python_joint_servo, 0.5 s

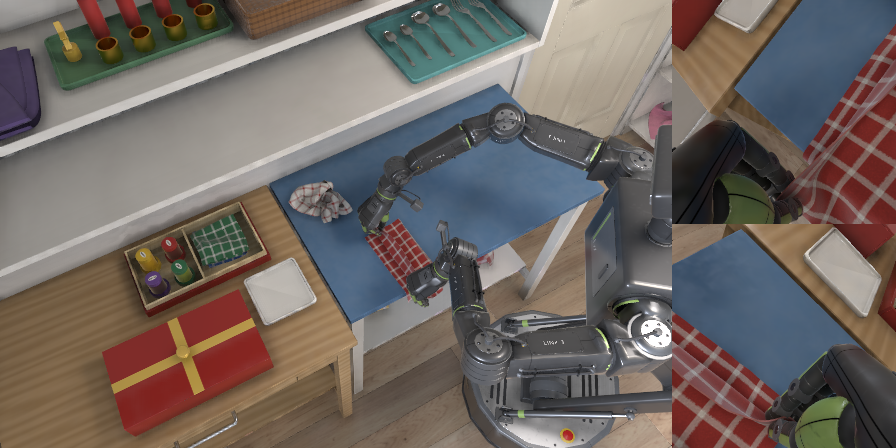R joints 96 18 -123 55 -56 44 157, 631 -117 841, -13 -13 -98, 67 72 -18, 0, tips 13 42 125, 22 51 126, 4 50 125, -13 47 122, -27 49 109. L joints 92 20 -107 101 63 -81 110, 478 49 839, -17 -8 -98, -91 -38 19, 0, tips 15 -39 125, 21 -52 126, 4 -47 125, -13 -47 122, -27 -49 109. Torso joints 373. Base. Camera 518 732 2206, 15 -52 -84, -98 -22 -4
right.servo_j([1.674, 0.316, -2.138, 0.955, -0.971, 0.768, 2.742])
right.gripper.move(0.000)
right.move_thumb(0.013, 0.042, 0.125)
right.move_index(0.022, 0.051, 0.126)
right.move_middle(0.004, 0.050, 0.125)
right.move_ring(-0.013, 0.047, 0.122)
right.move_little(-0.027, 0.049, 0.109)
left.servo_j([1.605, 0.356, -1.870, 1.770, 1.094, -1.412, 1.913])
left.gripper.move(0.000)
left.move_thumb(0.015, -0.039, 0.125)
left.move_index(0.021, -0.052, 0.126)
left.move_middle(0.004, -0.047, 0.125)
left.move_ring(-0.013, -0.047, 0.122)
left.move_little(-0.027, -0.049, 0.109)
torso.move(0.373)
base.move(0.000, 0.000, 0.000)

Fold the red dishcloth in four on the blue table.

right.servo_j([1.804, 0.479, -2.157, 1.217, -1.008, 0.693, 2.801])
right.move_thumb(0.016, 0.054, 0.120)
right.move_index(0.021, 0.043, 0.123)
right.move_middle(0.004, 0.046, 0.123)
left.servo_j([1.676, 0.302, -1.823, 1.869, 1.112, -1.560, 2.040])
left.move_thumb(0.016, -0.053, 0.120)
left.move_index(0.020, -0.042, 0.122)
left.move_middle(0.004, -0.043, 0.123)
left.move_little(-0.028, -0.050, 0.109)
